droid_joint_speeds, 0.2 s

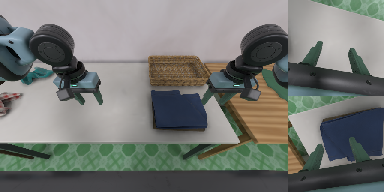R joints 125 59 -87 121 98 -96 62, 428 -268 233, 1 0 -100, 1 100 0, 60. L joints 140 47 -106 120 104 -84 70, 428 201 234, 0 1 -100, 0 100 1, 60. Torso joints 404. Base. Head 0 50. Camera 192 -1 545, 64 0 -77, 0 -100 0

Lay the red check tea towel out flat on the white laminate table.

[-0.01, 0.01, 0.00, -0.02, -0.01, 0.01, -0.03, 0.46, -0.01, -0.03, 0.00, -0.02, 0.00, 0.00, 0.00, 0.46, 0.000, 0.005, 0.148, 0.00, 0.00, 0.00]
